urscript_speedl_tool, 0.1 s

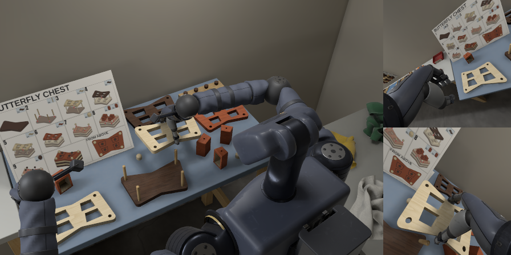R -67 1030 1017, -1 100 0, -44 0 90, 92, tips 14 -8 124, 24 99 125, 7 99 125, -10 42 56, -22 41 51. L -376 895 613, 0 100 0, 66 0 -75, 31, tips 15 -24 124, 21 -70 125, 4 -70 125, -12 -71 122, -27 -72 109. Base. Camera 1147, 1 71 71, 100 -1 0

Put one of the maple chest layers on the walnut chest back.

speedl(in_tool([0.066, -0.209, 0.008, 0.00, 0.00, 0.00]), a=5) # right
rq_move(50) # right
set_thumb([0.000, 0.000, 0.000]) # right
set_index([0.000, 0.000, 0.000]) # right
set_middle([0.000, 0.000, 0.000]) # right
set_ring([0.000, 0.000, 0.000]) # right
set_little([0.000, 0.000, 0.000]) # right
speedl(in_tool([0.000, 0.000, 0.000, 0.00, 0.00, 0.00]), a=5) # left
rq_move(172) # left
set_thumb([0.000, 0.000, 0.000]) # left
set_index([0.000, 0.000, 0.000]) # left
set_middle([0.000, 0.000, 0.000]) # left
set_ring([0.000, 0.000, 0.000]) # left
set_little([0.000, 0.000, 0.000]) # left
set_base([0.000, 0.000, 0.00])
